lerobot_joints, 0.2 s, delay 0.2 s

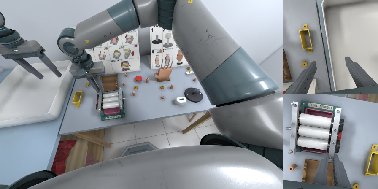R joints 109 -5 -105 94 -72 73 -86, 490 156 80, 0 0 -100, 1 100 0, 13. L joints 111 60 -102 101 -79 93 -140, 582 399 147, 1 0 -100, 2 100 0, 80. Torso joints 606. Camera 126 -11 500, 56 -11 -82, -19 -98 0
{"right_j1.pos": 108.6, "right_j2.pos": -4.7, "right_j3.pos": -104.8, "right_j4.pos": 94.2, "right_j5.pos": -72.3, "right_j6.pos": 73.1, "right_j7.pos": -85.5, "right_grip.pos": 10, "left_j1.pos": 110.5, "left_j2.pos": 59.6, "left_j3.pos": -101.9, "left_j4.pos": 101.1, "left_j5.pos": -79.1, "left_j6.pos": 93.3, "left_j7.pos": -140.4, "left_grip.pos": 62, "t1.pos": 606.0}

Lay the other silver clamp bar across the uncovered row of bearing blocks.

{"right_j1.pos": 107.9, "right_j2.pos": -4.8, "right_j3.pos": -105.4, "right_j4.pos": 94.3, "right_j5.pos": -73.1, "right_j6.pos": 72.5, "right_j7.pos": -85.2, "right_grip.pos": 0, "left_j1.pos": 110.5, "left_j2.pos": 59.6, "left_j3.pos": -101.9, "left_j4.pos": 101.2, "left_j5.pos": -79.1, "left_j6.pos": 93.3, "left_j7.pos": -140.3, "left_grip.pos": 62, "t1.pos": 606.0}
